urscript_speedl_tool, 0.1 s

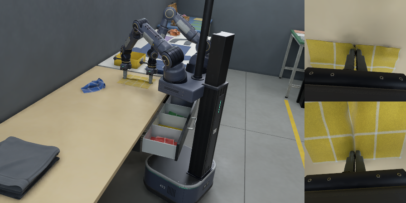R 53 819 2126, 0 100 0, 29 0 96, 2. L -150 819 2189, 0 100 0, 30 0 95, 4. Base. Camera 1633, 3 42 91, 100 -8 0

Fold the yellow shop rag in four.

speedl(in_tool([0.000, 0.000, 0.000, 0.00, 0.00, 0.00]), a=5) # right
rq_move(255) # right
speedl(in_tool([0.000, 0.000, 0.009, 0.00, 0.00, 0.00]), a=5) # left
rq_move(240) # left
set_base([0.000, 0.000, 0.00])
